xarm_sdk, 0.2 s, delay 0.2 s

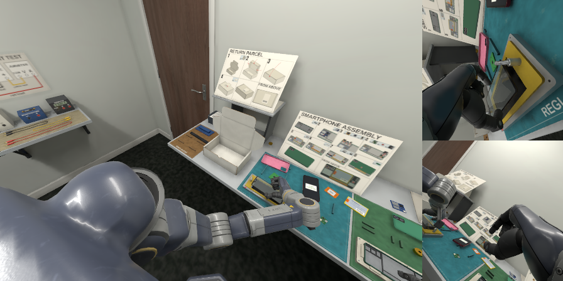R 430 -284 174, 64 51 -57, 45 35 82, 9, tips 15 30 125, 16 63 125, 6 44 74, -10 40 66, -21 39 60. L 565 79 38, 1 71 -71, -100 0 -1, 37, tips 15 -12 114, 15 -82 114, 7 -45 63, -10 -42 56, -22 -42 51. Base. Head 40 40. Camera 98 53 663, 58 49 -64, 64 -77 0
right.set_servo_cartesian([429.9, -283.7, 174.0, 125.0, -0.2, 128.2])
right.set_gripper_position(77)
right.move_thumb(14.8, 29.8, 124.6)
right.move_index(15.6, 63.5, 125.1)
right.move_middle(6.2, 43.6, 73.8)
right.move_ring(-9.8, 40.1, 65.6)
right.move_little(-21.3, 39.3, 59.8)
left.set_servo_cartesian([565.1, 79.4, 37.5, -179.5, 45.0, -89.7])
left.set_gripper_position(325)
left.move_thumb(15.1, -11.7, 113.9)
left.move_index(15.2, -82.1, 114.3)
left.move_middle(6.6, -44.6, 63.1)
left.move_ring(-10.2, -42.4, 55.9)
left.move_little(-22.0, -42.0, 50.8)
base.move(0.0, 0.0, 0.0)
head.move(40.0, 40.1)

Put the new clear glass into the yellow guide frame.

right.set_servo_cartesian([429.9, -283.8, 174.0, 125.0, -0.2, 128.2])
right.set_gripper_position(73)
right.move_thumb(14.6, 29.9, 124.6)
right.move_index(15.4, 63.3, 125.0)
right.move_middle(5.8, 43.5, 73.7)
right.move_ring(-9.8, 40.2, 65.7)
right.move_little(-20.7, 39.5, 59.2)
left.set_servo_cartesian([564.3, 79.3, 30.7, -179.3, 44.8, -89.7])
left.set_gripper_position(188)
left.move_thumb(15.6, -22.6, 111.9)
left.move_index(16.7, -72.0, 112.4)
left.move_middle(6.6, -44.6, 63.0)
left.move_ring(-10.6, -41.9, 56.5)
left.move_little(-21.5, -41.6, 51.1)
